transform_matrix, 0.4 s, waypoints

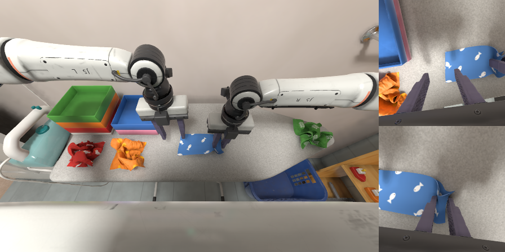R 370 -116 893, 0 4 -100, -1 -100 -4, 24. L 377 57 953, 0 -8 -100, 0 -100 8, 58. Base. Head 0 55. Camera 142 0 1345, 57 0 -82, 0 -100 0
right matrix: 1.000 -0.014 0.003 0.370 -0.014 -0.999 0.036 -0.116 0.003 -0.036 -0.999 0.893; gripper: 0.024
left matrix: 1.000 0.001 0.005 0.377 0.002 -0.997 -0.082 0.057 0.005 0.082 -0.997 0.953; gripper: 0.058
base: 0.000 0.000 0.000
head: 0.001 0.959

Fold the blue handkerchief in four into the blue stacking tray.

right matrix: 1.000 -0.014 0.005 0.369 -0.015 -0.999 0.044 -0.109 0.004 -0.044 -0.999 0.891; gripper: 0.009
left matrix: 1.000 0.001 0.004 0.377 0.002 -0.997 -0.082 0.058 0.004 0.082 -0.997 0.953
head: -0.001 0.958
